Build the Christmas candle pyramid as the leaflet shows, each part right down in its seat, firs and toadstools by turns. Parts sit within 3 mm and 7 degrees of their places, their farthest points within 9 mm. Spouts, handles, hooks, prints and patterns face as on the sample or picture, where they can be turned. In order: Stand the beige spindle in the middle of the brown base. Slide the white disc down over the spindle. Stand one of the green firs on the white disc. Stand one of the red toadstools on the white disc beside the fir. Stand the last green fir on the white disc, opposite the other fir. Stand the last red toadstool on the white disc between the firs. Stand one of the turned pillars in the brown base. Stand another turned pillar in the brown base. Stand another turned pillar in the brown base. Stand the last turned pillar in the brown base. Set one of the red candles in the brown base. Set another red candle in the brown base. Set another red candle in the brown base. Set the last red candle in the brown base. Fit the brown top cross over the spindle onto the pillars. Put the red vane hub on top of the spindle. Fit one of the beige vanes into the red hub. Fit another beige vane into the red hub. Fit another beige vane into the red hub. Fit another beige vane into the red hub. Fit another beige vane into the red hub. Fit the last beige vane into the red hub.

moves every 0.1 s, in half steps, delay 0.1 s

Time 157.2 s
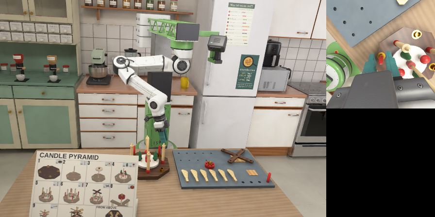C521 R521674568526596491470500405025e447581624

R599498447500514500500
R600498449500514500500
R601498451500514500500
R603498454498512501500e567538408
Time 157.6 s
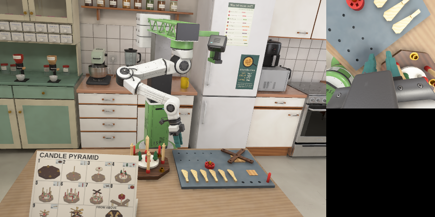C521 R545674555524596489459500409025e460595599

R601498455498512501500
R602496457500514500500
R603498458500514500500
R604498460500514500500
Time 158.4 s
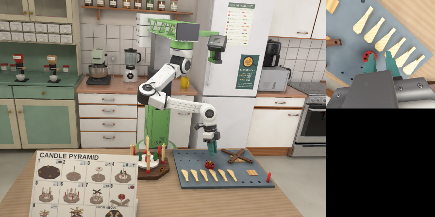C521 R586673538521597485443500418025e492605571

R607496470498514501500e608506458
R608498474499514498500e607502465
R608498474499516498500e607502473
R607498477500516500500e611502479
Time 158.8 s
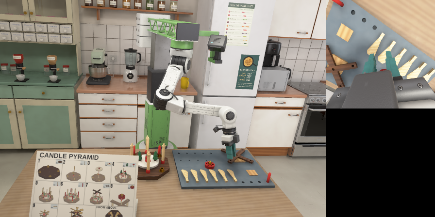C521 R612673531519597483433500426025e521607560

R608498479500514500500e615500486
R610498482499514498500e614496494
R610498487497516499500e617494501
R609498488497514499500e617492510
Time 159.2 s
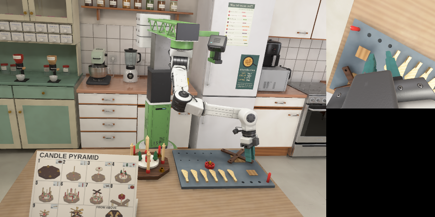C521 R636673527517597481425500434025e546606559

R603504491499514498500e612492518
R581522492499512498500
R557538495498508501500
R530540496
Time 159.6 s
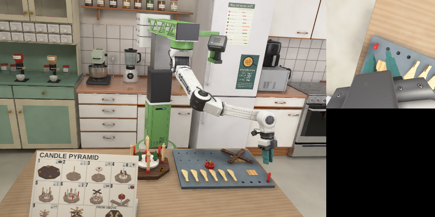C521 R654675526515597480419500441025e564606562

R512532497
R501518497499500498500
hold
hold
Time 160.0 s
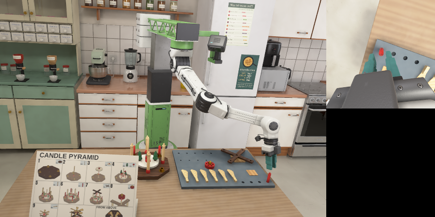C521 R659682525515597479418500442025e570609565

R497504499
R497512499
R498526501
R501538502
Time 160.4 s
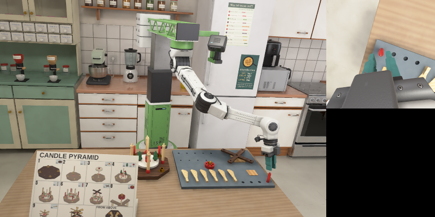C521 R658683525515597479418500442025e570610566

R501544502
R500540500
R499530503
R498518501e504502502
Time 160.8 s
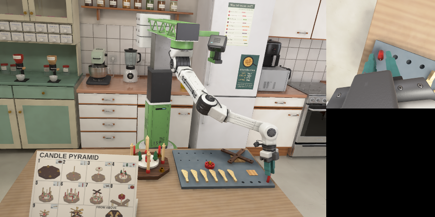C521 R658692525515597479419500442025e573615569

R499508498
hold
hold
R500498500500500500475
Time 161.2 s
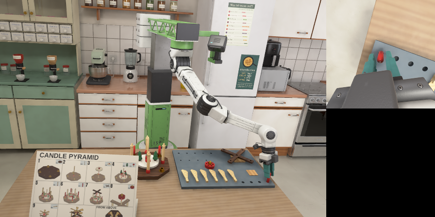C521 R658694525515597479419500442025e573614569

hold
hold
hold
hold
hold
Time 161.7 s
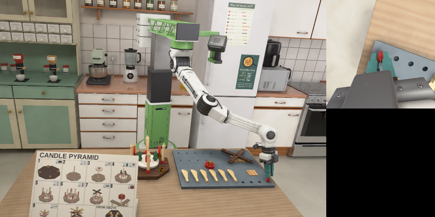C521 R658694525515597479419500442013e573614569

R498496501
R498486501
R500472500
R496446500
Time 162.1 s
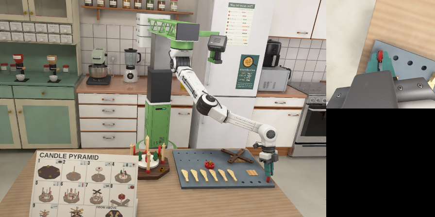C521 R658692525515597479419500442012e572614569

R484426500500502500500
R460420495500504500500e443466466
R437428495502504499500e423470464
R413452493503506501500e407486471
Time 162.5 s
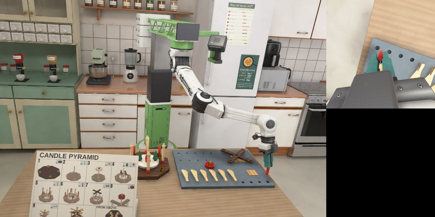C521 R653677525515596478418500443012e565609563

R398478492501508502500e401502481
R391494492501508502500e395508491
R389502493500508500500e395510499
R389504493500508500500e396510505
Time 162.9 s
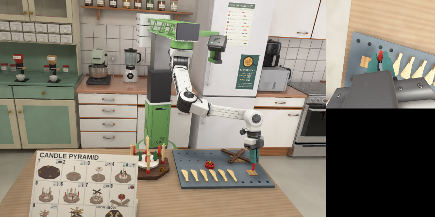C521 R631672523514596477415500448012e543607559

R390504494501508502500e400512512
R391502496501508502500e401506516
R391502499500508500500e402506522
R389502500500508500500e403504529
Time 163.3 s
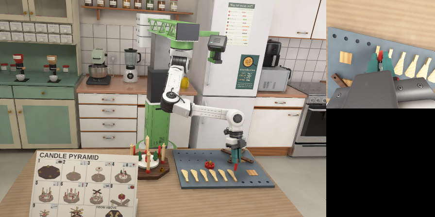C521 R607673522512596477412500453012e521610561

R390502502503508501500e406502534
R392502505503508501500e410500536
R391502508500508500500e411500542
R391500508500508500500e413498549
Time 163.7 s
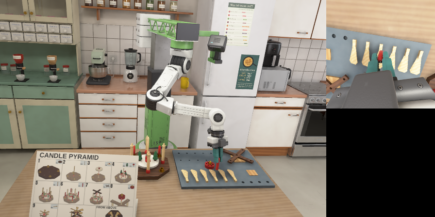C521 R581674523511597476409500459012e496610571

R390500511500508500500e417494553
R391500512501508502500e419492556
R391500515501508502500e424492560
R393500519500508500500e427492566
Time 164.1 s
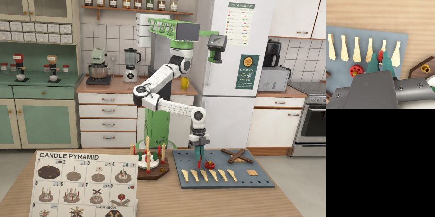C521 R560674525510597476407500464012e482609580

R392500521500508500500e429488569
R393500523500508500500e433482572
R394500525501508502500
R396500528500508500500
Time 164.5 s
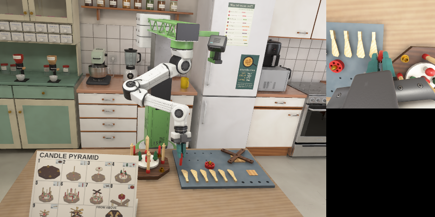C521 R534674530508597475405500470012e464606599

R402504530500508500500
R421518523
R447536517501504502500
R473540509
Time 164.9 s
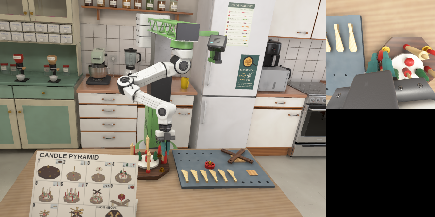C521 R518677535507597475403500474012e457605611

R489532504
R496516500500500500500
R500506500
hold
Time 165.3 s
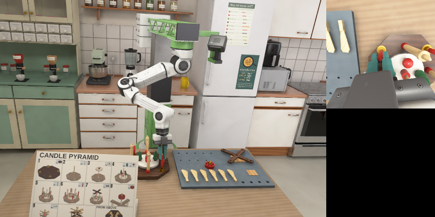C521 R516682536506597475403500475012e457609614

hold
R500506500
R500512500
R502516499498500501500e503506501
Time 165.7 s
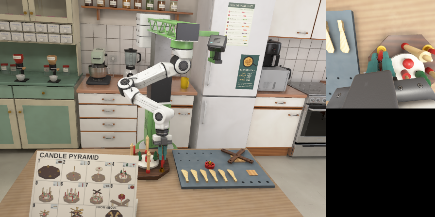C521 R516684536507597475403500475012e457609614

R500518500e503506501
R500520500
R500522500
R501524502
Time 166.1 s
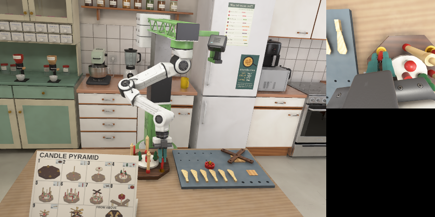C521 R516687536506596474403499475012e458611614

R501524502
R501518502
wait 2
R500510500
R500506500
R500502500
R500500500500500500512
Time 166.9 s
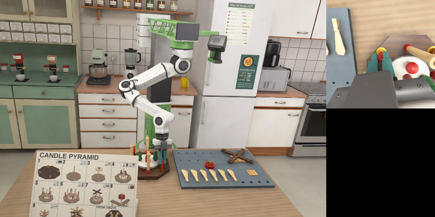C521 R516689536506596474403499475012e459612614

R500498500
hold
hold
hold
hold
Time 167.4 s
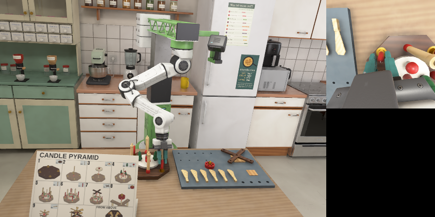C521 R516689536506596474403499475024e459612614

R500498500
R500486500
R500470500
R501446502
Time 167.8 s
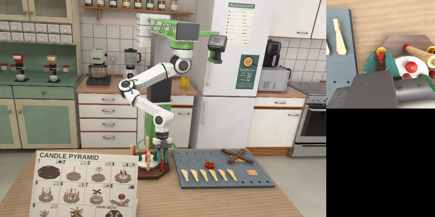C521 R516687535506596474403499475024e458612614

R505426501502500499540e485454490
R523422503502500499540e491456480
R543436507503502501540e503468466
R572464512505504501540
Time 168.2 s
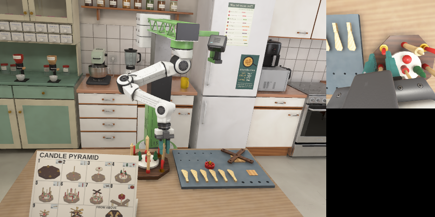C521 R521671536506597475403500475025e456603610

R591488514505504501540
R605506517505504501540
R607512521507504500537e556530430
R606514524507504500500e563526429
